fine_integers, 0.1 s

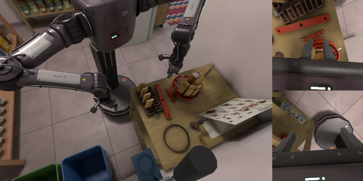R 334 -273 877, 0 0 -100, -89 -45 0, 110. L 452 133 985, 0 0 -100, -67 74 0, 25. Base. Camera 636 -368 1618, -32 36 -87, 67 74 6
33443,-27297,87728,-26738,16464,-23,11000,45195,13343,98521,-11271,29287,-24,2492,0,0,0

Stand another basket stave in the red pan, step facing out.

33465,-27326,87696,-26739,16463,-24,11000,43437,7772,97588,-13837,28156,-8,2492,2,15,-4
